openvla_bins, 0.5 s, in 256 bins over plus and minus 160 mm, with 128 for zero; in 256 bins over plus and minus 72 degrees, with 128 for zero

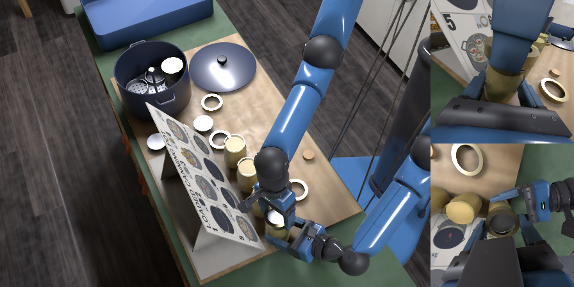R 160 186 1277, 16 63 76, 70 47 -54, 70. L 169 230 1337, -74 -24 62, 58 -69 43, 67. Base. Camera 1288, -6 -57 -82

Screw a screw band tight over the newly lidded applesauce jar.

130 133 134 137 120 132 164 128 128 128 128 128 128 155 128 128 128
